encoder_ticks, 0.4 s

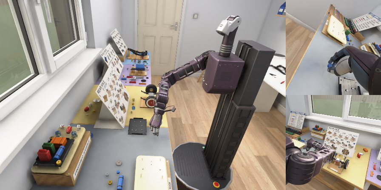R joints 61 -4 -86 80 52 -54 15, 419 240 38, 0 0 -100, 33 94 0, 6, tips 12 28 105, 20 48 106, 5 44 105, -8 34 49, -18 34 44. Torso joints 614. Base. Camera 486 997 734, 3 -86 -50, -100 -5 3
2745,2001,1067,2953,2637,1432,2216,6,12,28,105,20,48,106,5,44,105,-8,34,49,-18,34,44,614,0,0,2048

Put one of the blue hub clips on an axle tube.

2762,2004,1080,2977,2647,1407,2226,0,13,37,102,19,42,104,5,41,104,-8,35,49,-18,34,44,614,0,0,2048
